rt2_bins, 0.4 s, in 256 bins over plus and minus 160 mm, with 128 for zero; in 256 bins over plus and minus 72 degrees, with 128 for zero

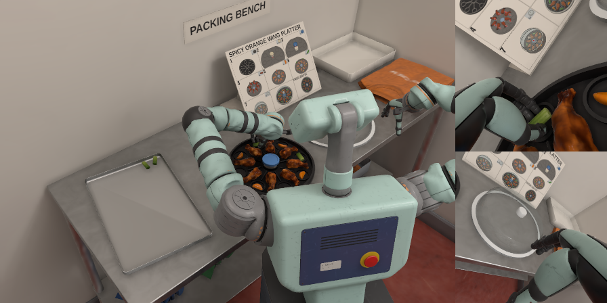R 423 -332 191, 0 0 -100, 100 0 0, 81, tips 13 -10 103, 18 89 104, 3 90 105. L 605 61 18, 10 3 -99, -97 -22 -10, 15, tips 12 -26 104, 18 -52 105, 3 -53 105. Base. Camera -550 359 1024, 74 -12 -66, -17 -99 -1

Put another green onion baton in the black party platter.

0 128 128 128 128 128 128 0 128 128 128 128 128 128 128 128 128 128 127 129 128 128 128 187 128 129 129 128 128 128 128 128 128 128 128 128
